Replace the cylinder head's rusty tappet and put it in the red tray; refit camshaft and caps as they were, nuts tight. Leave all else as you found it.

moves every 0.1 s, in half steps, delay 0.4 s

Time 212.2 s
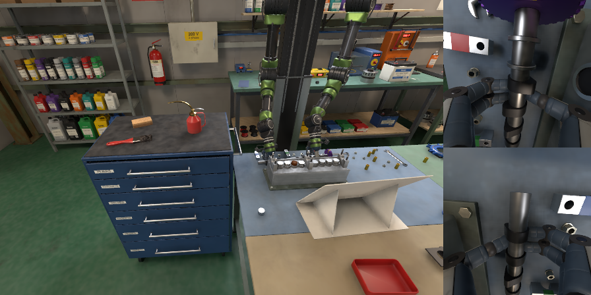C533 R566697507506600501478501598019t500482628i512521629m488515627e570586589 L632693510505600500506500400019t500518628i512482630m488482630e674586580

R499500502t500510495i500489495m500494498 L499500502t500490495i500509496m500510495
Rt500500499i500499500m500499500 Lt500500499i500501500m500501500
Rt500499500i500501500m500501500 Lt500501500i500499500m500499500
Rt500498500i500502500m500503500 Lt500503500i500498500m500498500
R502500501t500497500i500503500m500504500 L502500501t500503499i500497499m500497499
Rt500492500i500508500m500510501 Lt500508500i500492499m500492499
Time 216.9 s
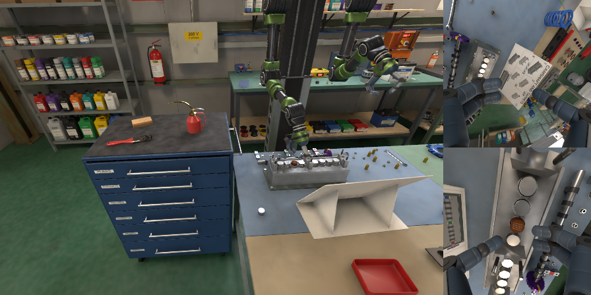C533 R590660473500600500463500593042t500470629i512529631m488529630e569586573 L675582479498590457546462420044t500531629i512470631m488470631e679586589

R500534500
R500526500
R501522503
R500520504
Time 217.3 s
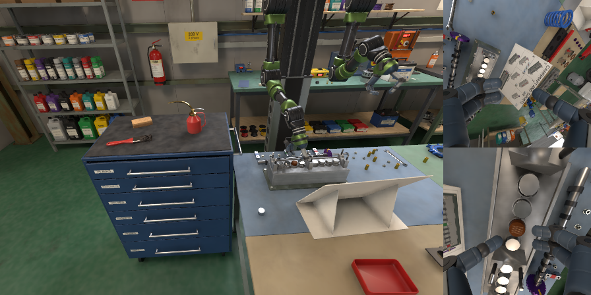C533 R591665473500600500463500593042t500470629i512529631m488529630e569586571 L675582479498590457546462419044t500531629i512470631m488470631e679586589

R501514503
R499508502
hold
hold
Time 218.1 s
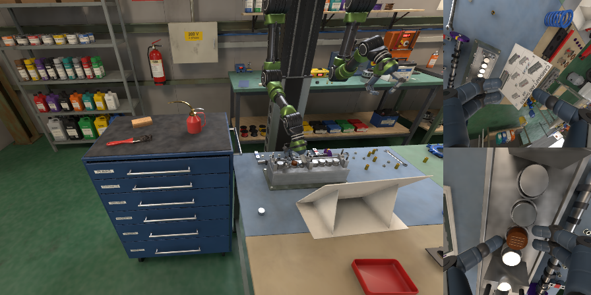C533 R591673473500600500463500593042t500470629i512529631m488529630e570586569 L675582479498590457546462419044t500531629i512470631m488470631e679586589

Rt500505500i500495500m500496500
Rt500505500i500495500m500496500
Rt500505500i500495500m500496500
Rt500499500i500500499m500496501
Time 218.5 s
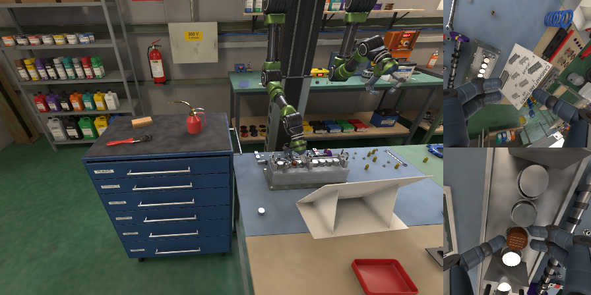C533 R591673473500600500463500593033t500475629i512525631m488525630e570586569 L675582479498590457546462419044t500531629i512470631m488470631e679586589

Rm500496501
Ri500500499m500495500
Rt500502499i500499500m500500499
Rt500505498i500498499m500500499
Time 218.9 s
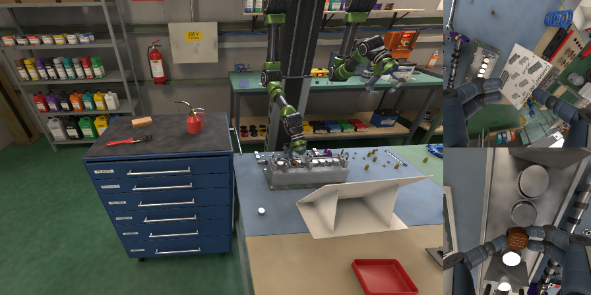C533 R591673473500600500463500593025t500479630i512522631m488521630e570586569 L675582479498590457546462419044t500531629i512470631m488470631e679586589

Rt500506497i500497499m500499499
Rt500504498
Rt500502500i500499500
Ri500499500
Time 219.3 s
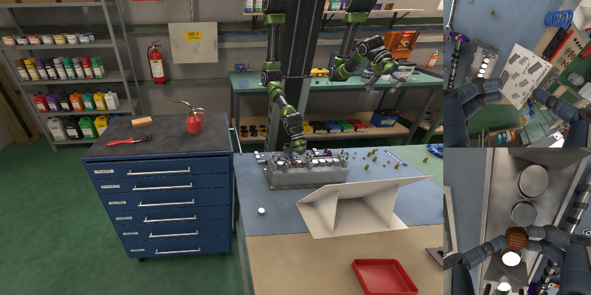C533 R591673473500600500463500593026t500477630i512522630m488518630e570586569 L675582479498590457546462419044t500531629i512470631m488470631e679586589

Rt500502500i500498500m500497499
Rt500503499
Rt500504498m500496499
Ri500498499
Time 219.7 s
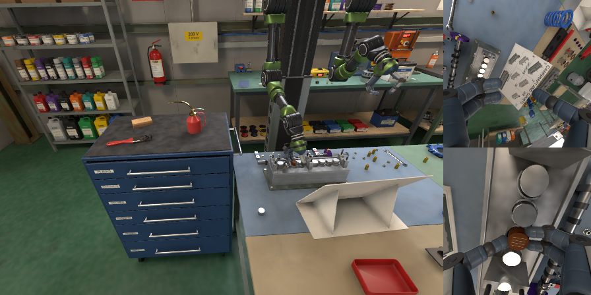C533 R591673473500600500462500593023t500479629i512520630m488519630e570586569 L675582479498590457546462419044t500531629i512470631m488470631e679586589

hold
hold
hold
R499500502t500504498i500498499
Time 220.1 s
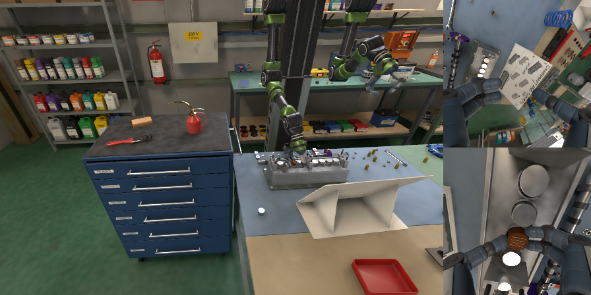C533 R591673473500600500463500593023t500479629i512520630m488519630e570586569 L675582479498590457546462419044t500531629i512470631m488470631e679586589

hold
Rm500496498
Ri500497499
Rt500505499
hold
R499496502m500495498
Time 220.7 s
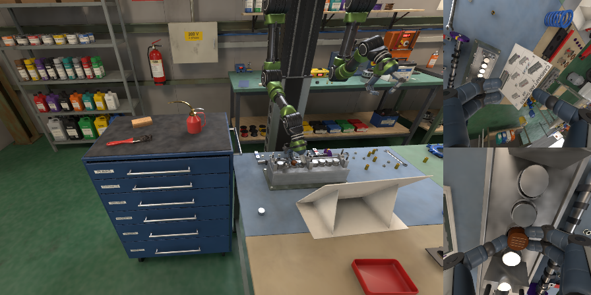C533 R591673473500600500463500593022t500479629i512519630m488519630e570586569 L675582479498590457546462419044t500531629i512470631m488470631e679586589

R499492502t500505498
R499484502
R499476502
R501462503
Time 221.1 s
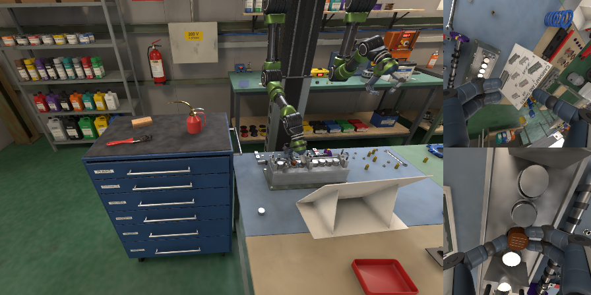C533 R591673473500600500463500593022t500479629i512519630m488519630e570586569 L675582479498590457546462419044t500531629i512470631m488470631e679586589

R501446503
R501426503
R499410502
R497400505
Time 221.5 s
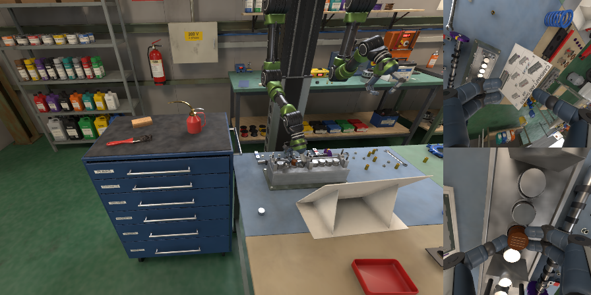C533 R590670473500600500462500593022t500480629i512519630m488519630e570586570 L675582479498590457546462419044t500531629i512470631m488470631e679586589

R494398511
R491396520502498501500
R484394534502492501500
R478394549502488501500
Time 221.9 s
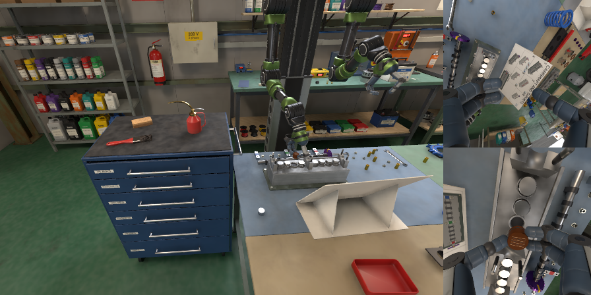C533 R590660473500600499462501593022t500480629i512519630m488519630e569586573 L675582479498590457546462419044t500531629i512470631m488470631e679586589

R471396559500486500500
R468400569500486500500
R466402572500486500500
R466402572503484499500
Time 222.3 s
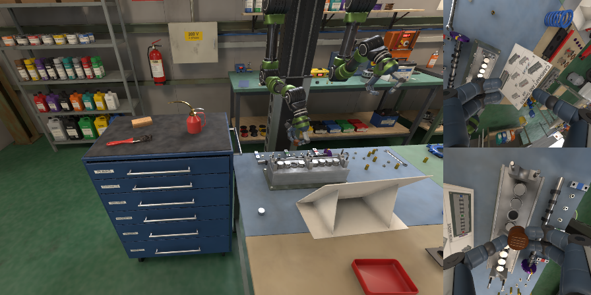C533 R589639477500600500460500592022t500480629i512519630m488519630e568586578 L675582479498590457546462419044t500531629i512470631m488470631e679586589

R466402572503484499500
R468412564502486501500
R473430554502490501500
R484454534502492501500
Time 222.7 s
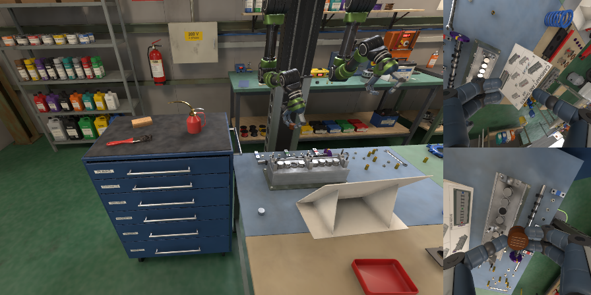C533 R583622488500600499453501588022t500480629i512519630m488519630e567586587 L675582479498590457546462419044t500531629i512470631m488470631e679586589

R492476519
hold
hold
hold
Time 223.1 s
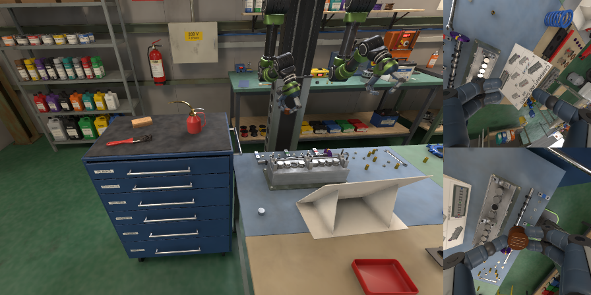C533 R578608498500600499446501584022t500480629i512519630m488519630e568585593 L675582479498590457546462419044t500531629i512470631m488470631e679586589

hold
hold
B494498500
B484493500
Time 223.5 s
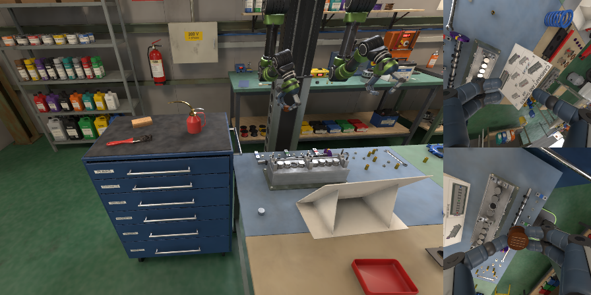C533 R577606500500600500445500583022t500480629i512519630m488519630e568585593 L675582479498590457546462419044t500531629i512470631m488470631e679586589

R499498506i500496498 B472488500
B461483500
B451480499
B444477499
B439475499
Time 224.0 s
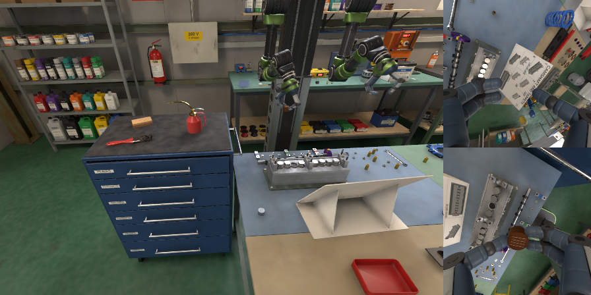C533 R577606501500600501445499583022t500480629i512519630m488519630e567585596 L674582481498590457546463419044t500531629i512470631m488470631e677586591

B437473500
B438474500
B441475499
B446477499
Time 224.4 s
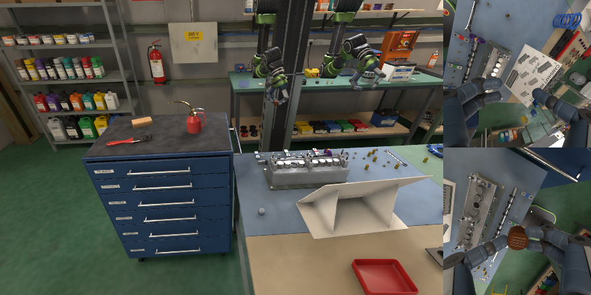C533 R567606521500600500445500584022t500480629i512519630m488519630e558585615 L664582501498590457546462419044t500531629i512470631m488470631e669586610

B453480500
B462484500
B472489499
B484494499
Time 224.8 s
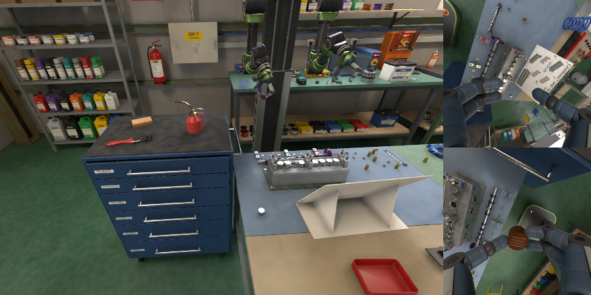C533 R555606546500600500445500584022t500480629i512519630m488519630e546585639 L652582525498590456545462419044t500531629i512470631m488470631e656586634

B494496500
B497490500
B494478500
B489466500
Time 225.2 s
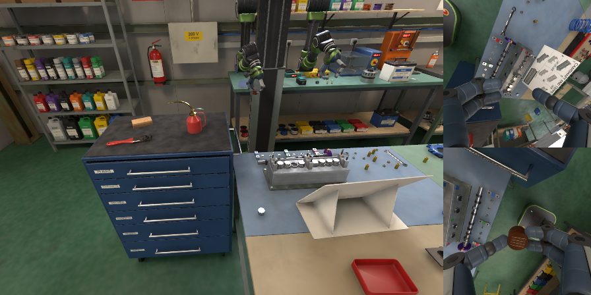C533 R546606563500600500445500584022t500480629i512519630m488519630e538585655 L643581542498590456545462419044t500531629i512470631m488470631e648586650

B486455500
B483447500
B481440500
B480437500
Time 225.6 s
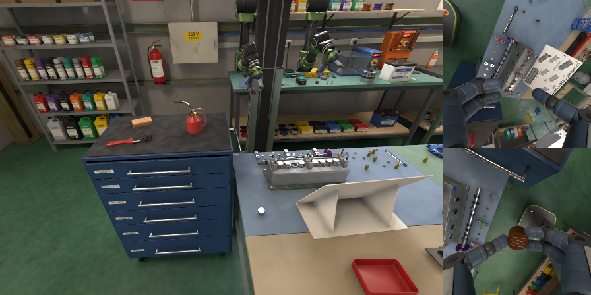C533 R544606563499600500445499584022t500480629i512519630m488519630e533585658 L641582542497590457546463419044t500531629i512470631m488470631e644586653

B480437499
B481440499
B482444500
B484450500
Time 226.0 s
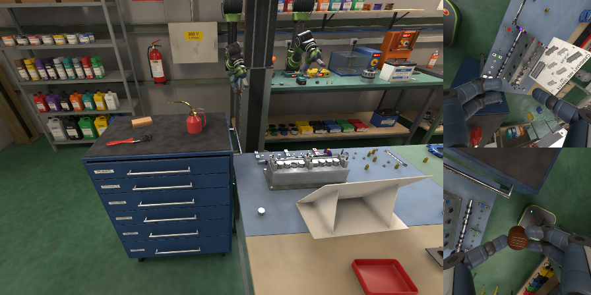C533 R520606571500600500445500584022t500480629i512519630m488519630e512585664 L618581550498590456545462419044t500531629i512470631m488470631e623586658

Rt500504499 B487459500
B491470499
B495482500
hold
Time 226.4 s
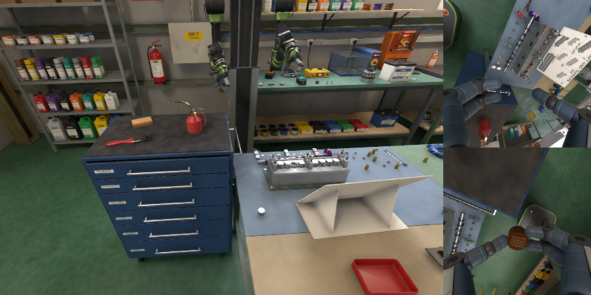C533 R495606576500600500445500584022t500480629i512519630m488519630e486585670 L592582555498590457545462419044t500531629i512470631m488470631e597586665

B500497500
B500493500
B499487500
B499482501
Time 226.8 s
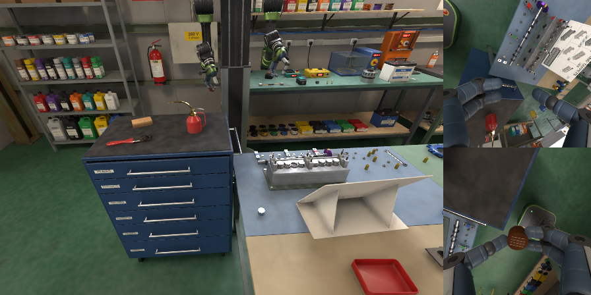C533 R481606580500600500445500584022t500479630i512519630m488519630e473585673 L578581559498590456545462419044t500531629i512470631m488470631e583586668

B499477500
B499472500
B499468500
B499464501
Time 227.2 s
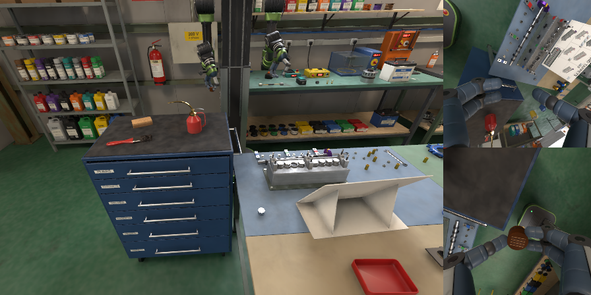C533 R481606580499600500445499584023t500479630i512519630m488519630e470585673 L578582558497590457545463419044t500531629i512470631m488470631e581586668

B499460501
B499456501
B499452501
B499448501
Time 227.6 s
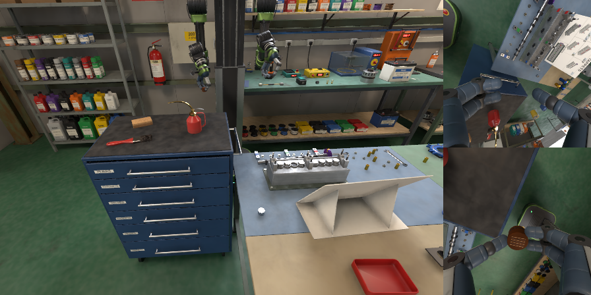C533 R468606580500600500445500584023t500479630i512519630m488519630e459585673 L565582559498590457545462419044t500531629i512470631m488470631e570586668

B498444501
B498441501
B498438501
B499436502
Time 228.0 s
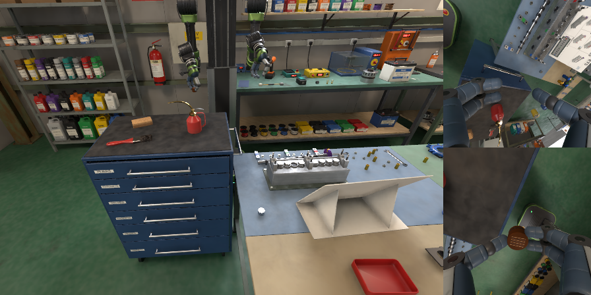C533 R451606579500600500445500584023t500479630i512519630m488519630e441585673 L548582558498590457546462419044t500531629i512470631m488470631e552586668

B498434502
B498432501
B498430501
B498428501
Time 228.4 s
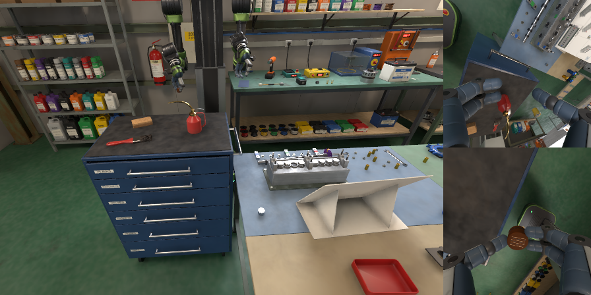C533 R427606579500600500445500583023t500479630i512519630m488519630e417585672 L524582558498590457546462419044t500531629i512470631m488470631e528586667

B498427502
B498427501
B498427501
B498426501
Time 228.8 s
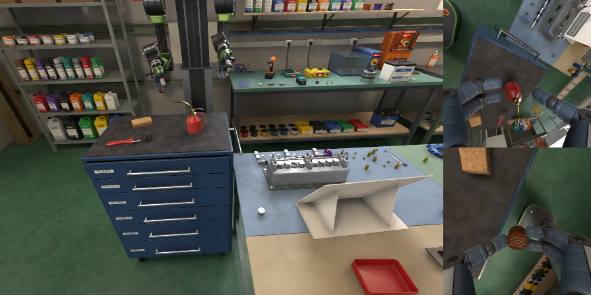C533 R399606577500600500445500583023t500479630i512519630m488519630e389585671 L497582557498590457546462420044t500531629i512470631m488470631e500586666

B498426502
B498427502
B498428501
B498429501
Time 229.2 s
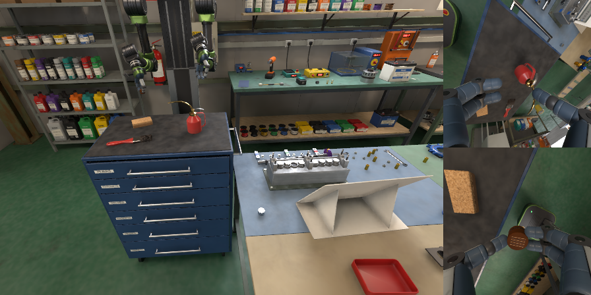C533 R369606576500600500444500583023t500479630i512519630m488519630e359585669 L467582556498590457546462420044t500531629i512470631m488470631e470586666

B498431501
B498433502
B499435502
B499437501
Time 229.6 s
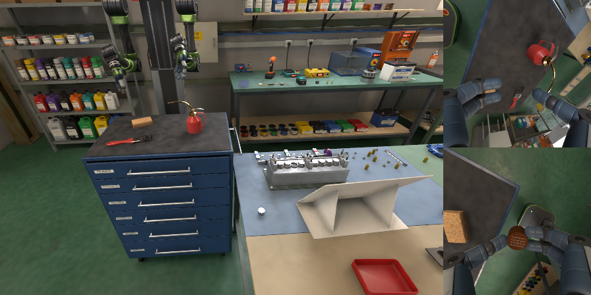C533 R339606575500600500444500583023t500479630i512519630m488519630e329585668 L437582555498590457547462420044t500531629i512470631m488470631e440586665

B498440501
B498443501
B498446501
B499450501
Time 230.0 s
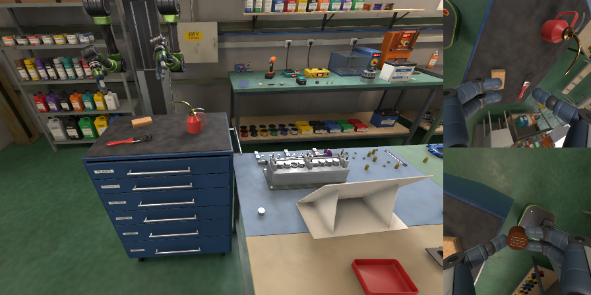C533 R312606573500600500443500582023t500479630i512519630m488519630e301585666 L409582554499590457547462420044t500531629i512470631m488470631e412586664

B499454501
B499457501
B499461501
B499466501
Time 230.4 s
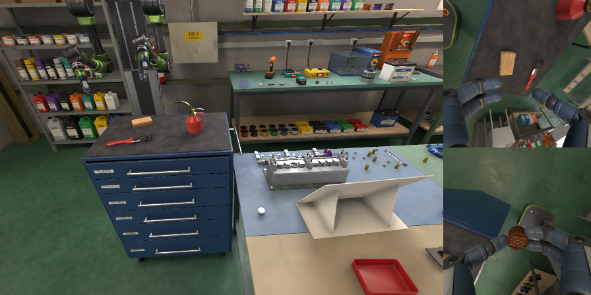C533 R288606572500600500443500582023t500479630i512519630m488519630e277585665 L385582553499590457547462420044t500531629i512470631m488470631e388586663

B499471500
B499475500
B499479500
B499484500
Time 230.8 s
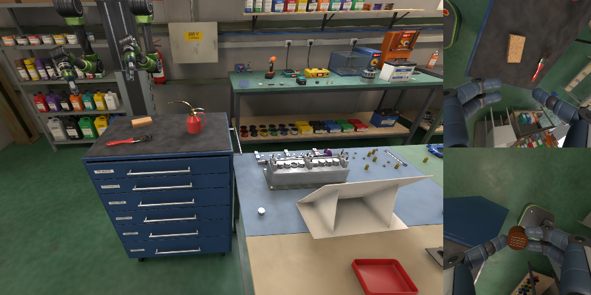C533 R270606571500600500443500582023t500479630i512519630m488519630e259585664 L368582553499590457547462421044t500531629i512470631m488470631e370586662

B500490500
B500495500
B501496502
B503493505
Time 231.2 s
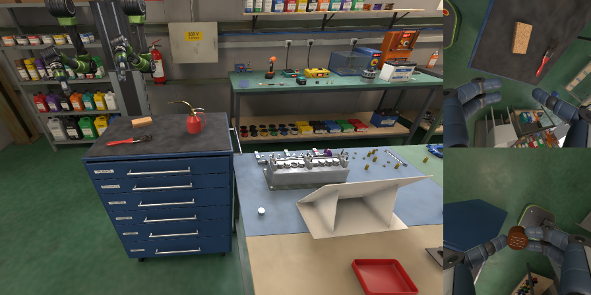C533 R260606570500600500443500582023t500479630i512519630m488519630e248585664 L358582552499590457547462421044t500531629i512470631m488470631e359586662

B508486509
B512478513
B516470518
B519463523
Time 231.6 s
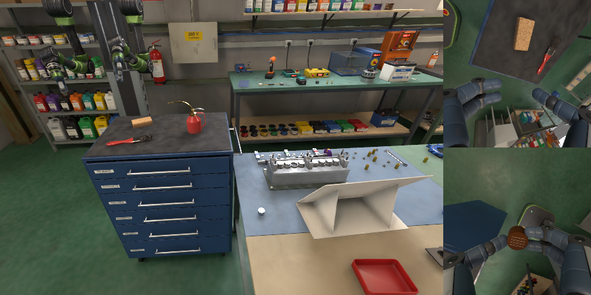C533 R257606570500600500443500582023t500479630i512519630m488519630e245585663 L354582552499590457548462421044t500531629i512470631m488470631e356586661

B523456527
B526451531
B529446534
B531443537
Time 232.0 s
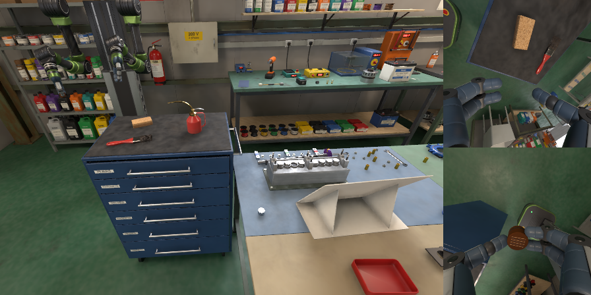C533 R254605564500600500440500580023t500479630i512519630m488519630e238585656 L352582550500590456551462422044t500531629i512470631m488470631e349586658

B533439538
B535437540
B536435541
B536435541
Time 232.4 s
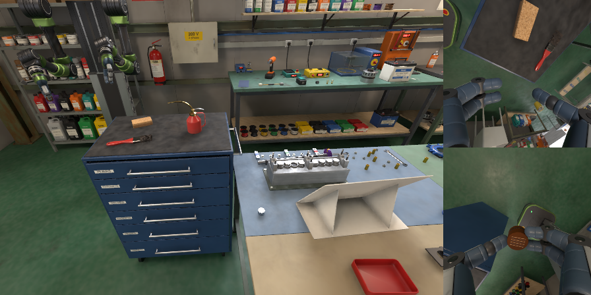C533 R244606548500600500433500574023t500479630i512519630m488519630e221585639 L343582542504590457557462427044t500531629i512470631m488470631e331586650

B535435541
B534437540
B533439539
B531442536
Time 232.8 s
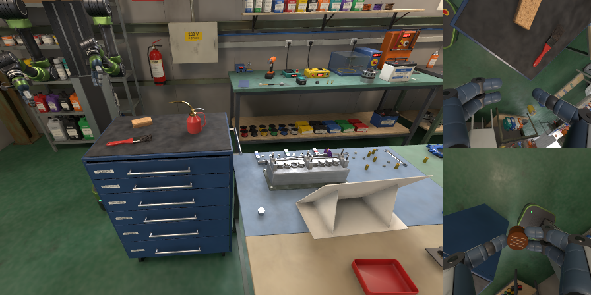C533 R234606526500600500425500566023t500479630i512519630m488519630e201585613 L334582531509590457565462434044t500531629i512470631m488470631e309586638

B529447533
B526452530
B523457527
B519463523
